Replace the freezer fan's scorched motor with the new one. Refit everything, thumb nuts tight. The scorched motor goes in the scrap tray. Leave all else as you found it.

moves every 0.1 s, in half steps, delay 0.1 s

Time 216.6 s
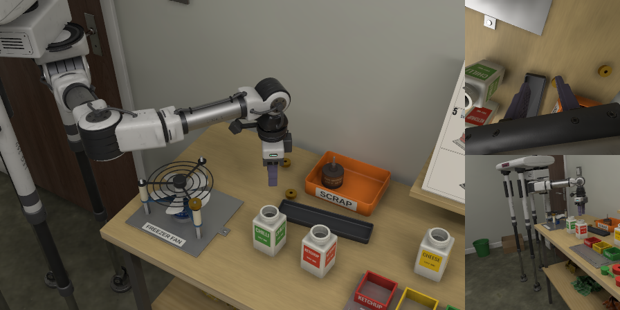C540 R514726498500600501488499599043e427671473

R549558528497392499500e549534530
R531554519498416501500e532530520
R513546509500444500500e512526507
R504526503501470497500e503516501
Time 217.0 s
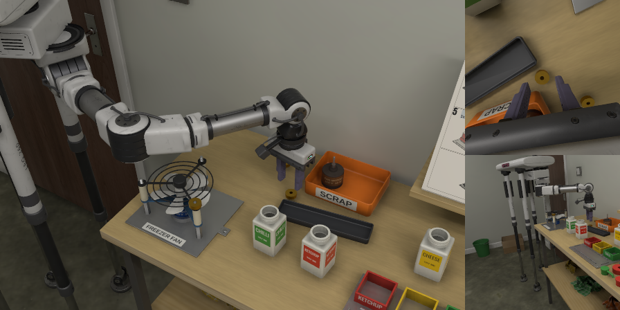C540 R524738504500600500423500563043e437678479

Re500504500
R500500500500500500500
hold
R500502500
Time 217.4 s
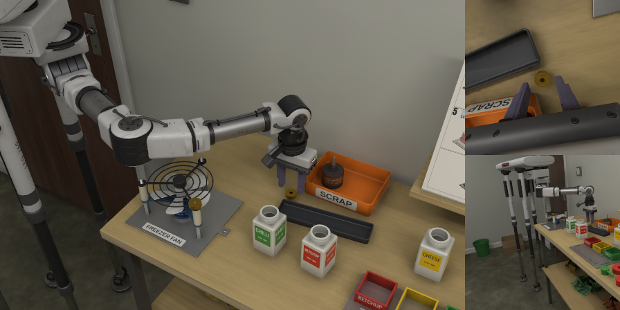C540 R524741504501600500415500553043e437680479

R500516500
R500530500
R500532500
R499524498
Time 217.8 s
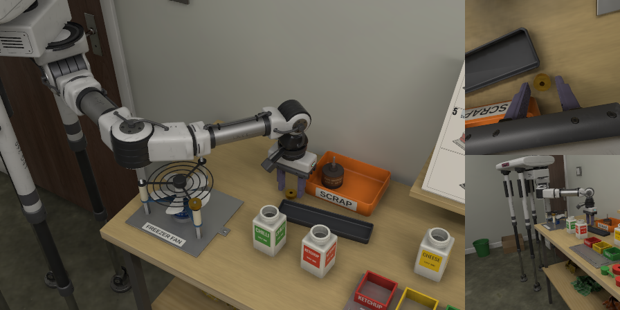C540 R524745504500600500415500553043e437682479

R500514500
hold
R500500500
R500498500500500500460
R500498500500500500460
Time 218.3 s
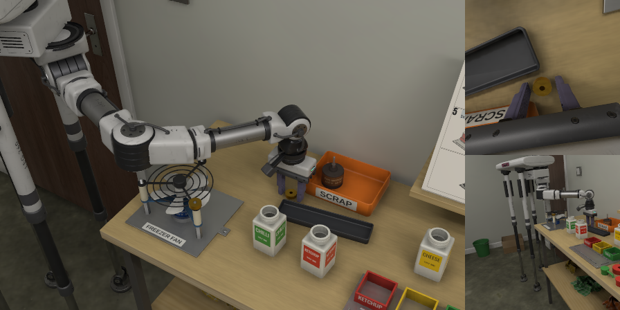C540 R524748504500600500415500553043e437684479

R500500500500500500460
R500500500500500500460
hold
hold
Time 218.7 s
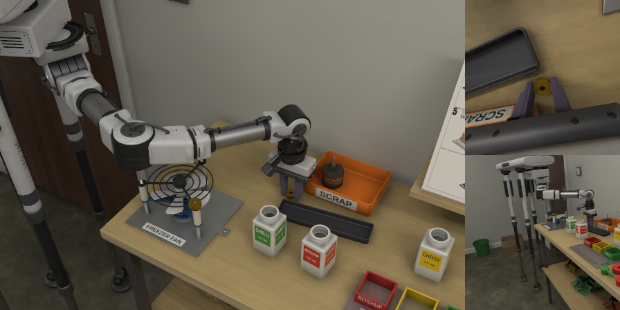C540 R524748504500600500415500553027e437684479

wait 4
R497476499500498500500
R490450498500494500500e492470493
R471432496500482500500
R448426494500468500500
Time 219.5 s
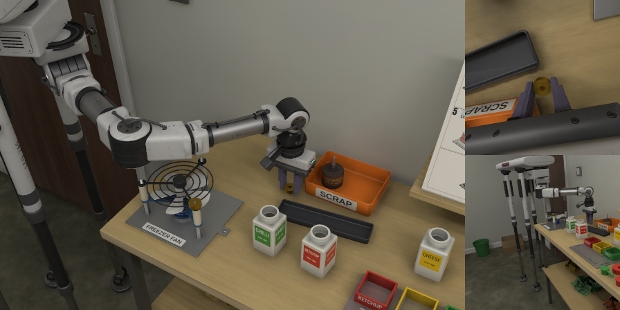C540 R524743504501600500414500551027e436681478

R429432490500458500500e439462465
R417442488499450503500e430464465
R411452489501446502500e424476465
R408458488501442502500e418484466
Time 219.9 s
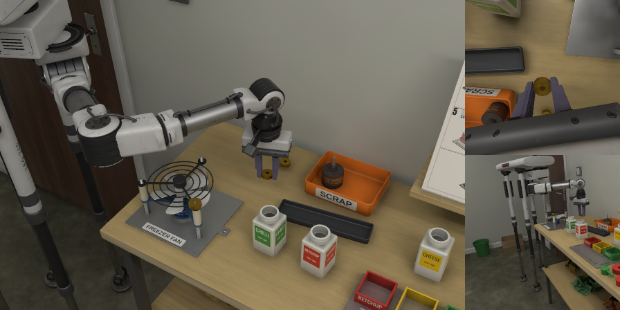C540 R507727502501600500402501518027e424673471

R405464485501440502500e415490470
R403468486501440502500e413490475
R404470488501442502500
R404468488501442502500
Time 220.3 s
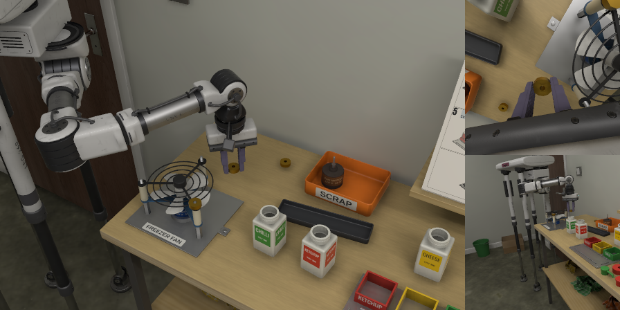C540 R489720499501600500402501480027e405670465

R401468487501440502500
R401468487501440502500e404494494
R403468486501440502500e400472503
R403470486501440502500e398478509
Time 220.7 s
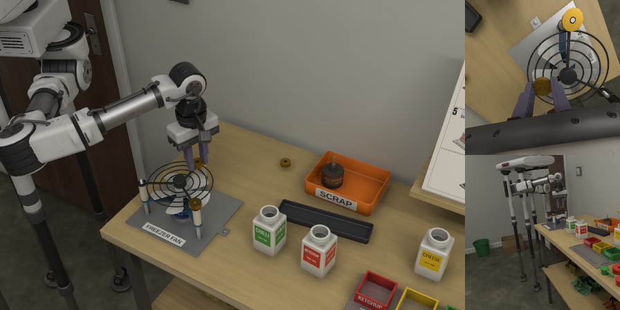C540 R465712496501600500424500435027e385670462

R401472487500438500500e389478517
R403474486500440500500e392480525
R408478488501444502500e406500525
R420486489501450502500e415504527
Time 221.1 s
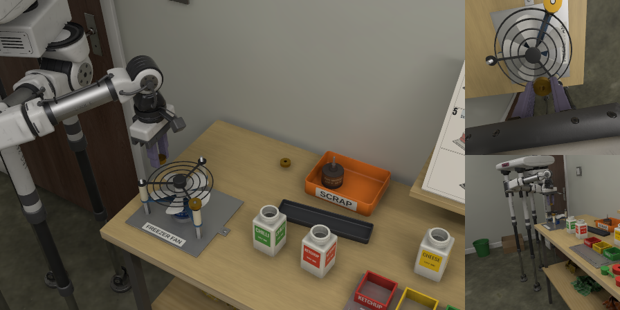C540 R444706493501600499459500409027e361665466

R446502493501466502500e436496524
R470512497500482500500e462494518
R488510499500492500500e482496509
R497504499
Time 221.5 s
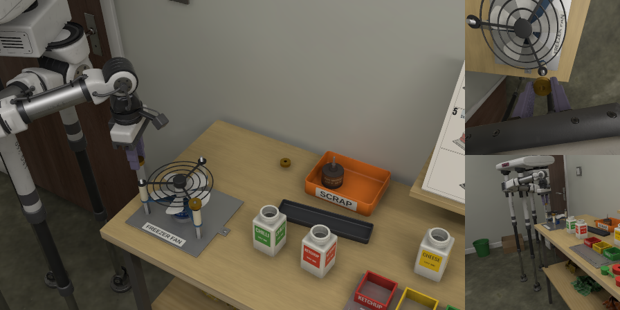C540 R433707492501600499481499402027e347665471

hold
hold
R501518497
R501538497
R500544500
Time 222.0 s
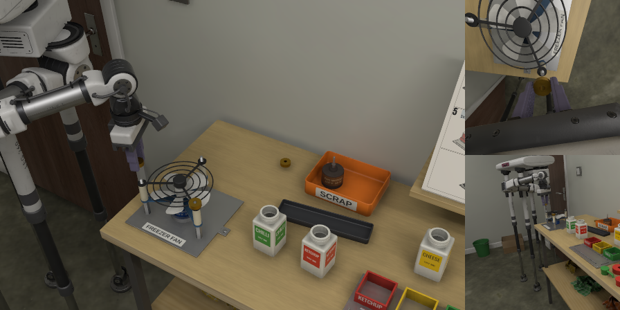C540 R433709492500600499481499402027e347666471

R500540500e497518499
R500532500e496512500
R500522500e500510500
R500512500e500506500
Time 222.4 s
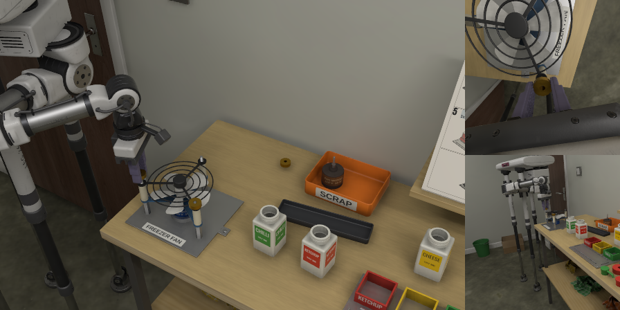C540 R433717491500600499481500402027e346670470

hold
hold
hold
R500508500500494500500
R500514500500496500500
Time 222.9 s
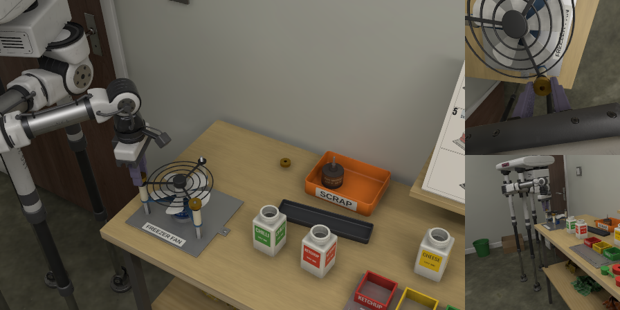C540 R433719492500600500481500402027e346671470

R502510499500540500500
R501504497500590500500e495476504
R501504497500614500500
R501504497500620500500e494466507
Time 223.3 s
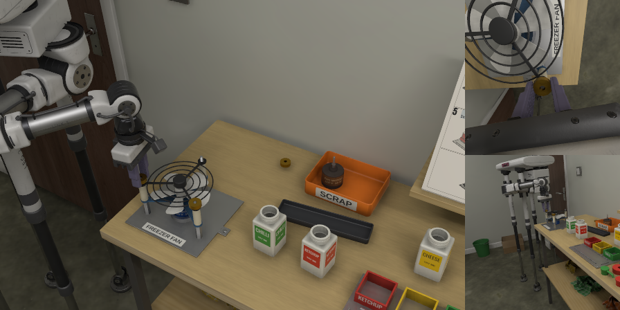C540 R433720492500600500453500412027e346670471

R501504497500620500500e497462508
R501504497500620500500e495462509
R501504497500620500500
R501504497500620500500e498464510
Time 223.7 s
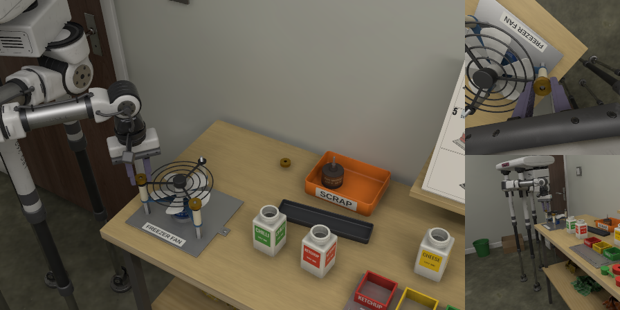C540 R433720492500600500402500480027e345662472

R501504497500620500500e499458512
R501504497502622499500e500458513
R501504497502622499500
R501504497500620500500e501494502
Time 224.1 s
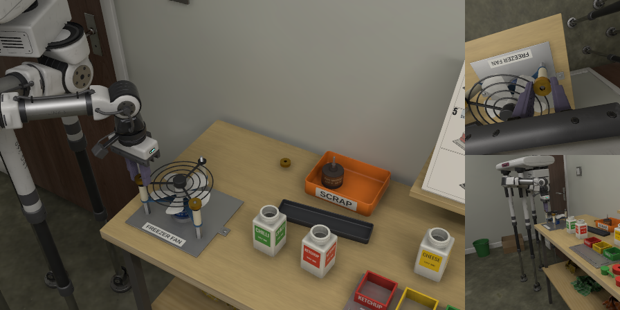C540 R434721492500600500423500564027e345653475

R500504496500620500500
R500504496500620500500e500500500
R500504496500620500500e500502500
R500502496500620500500e501498502
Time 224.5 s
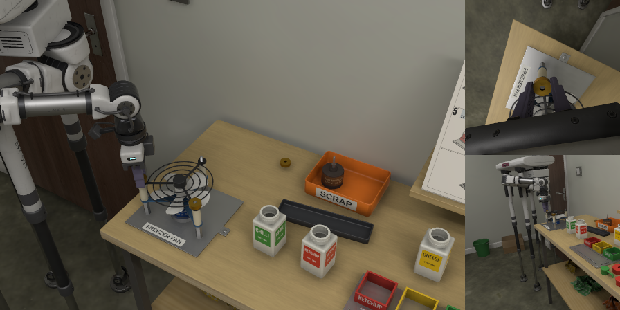C540 R434721492500600500491500600027e345652475

R500502496500620500500e497504499
R500502496500620500500
R500502496500620500500e499506498
R500502496500612500510
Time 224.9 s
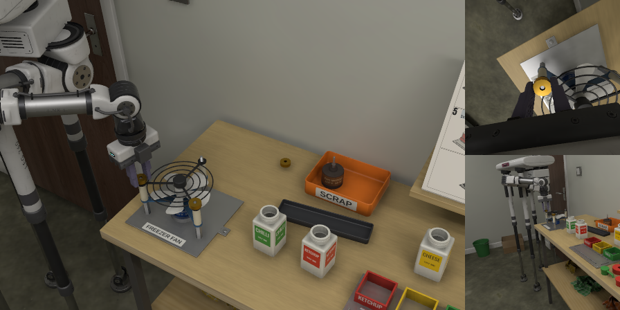C540 R434721492500600500579500562027e345651475

R500502496500572500500
hold
R500502496500506500500
hold
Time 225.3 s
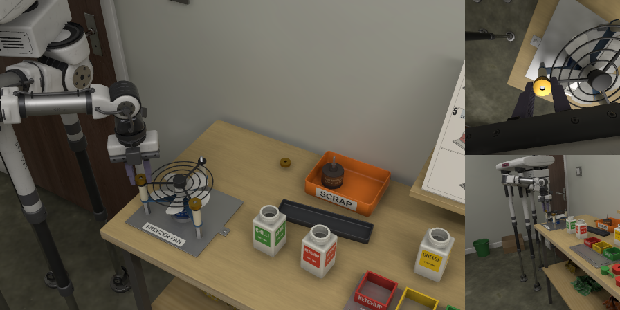C540 R434721492500600500599500513028e345651476

hold
R500500500500492500500
R500500500500452500500
R501500502500410500500
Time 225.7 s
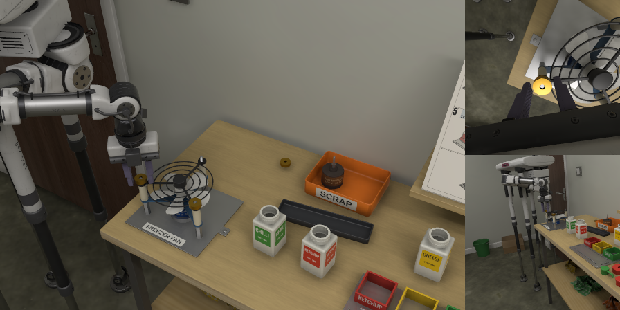C540 R433721491500600500599500514037e345651476

R501500502500390500500e500540487
R501500502500386500500
R500500500500386500500e502536490
R500502500500386500500
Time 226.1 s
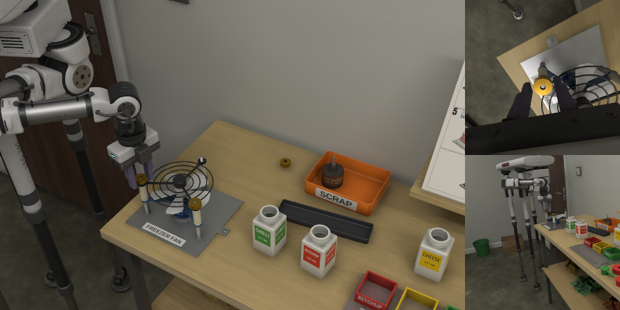C540 R434721491500600500570500571037e345660473

R500500500500386500500e501530493
R500500500500386500500
R500500500500388500500e506532493
R500500500500388500500
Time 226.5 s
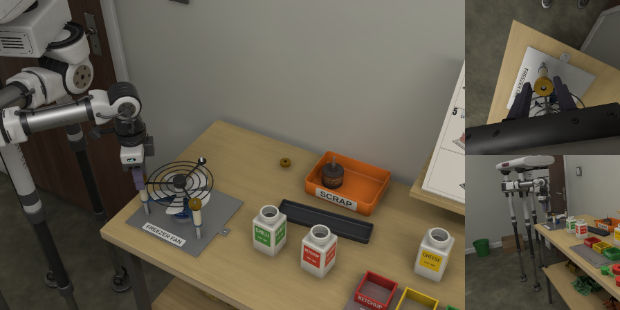C540 R434721491500600500481500598037e345667471

R500500500499386498500e507528497
R501500502499386498500
R500500500498386501500e506524495
R500500500498386501500
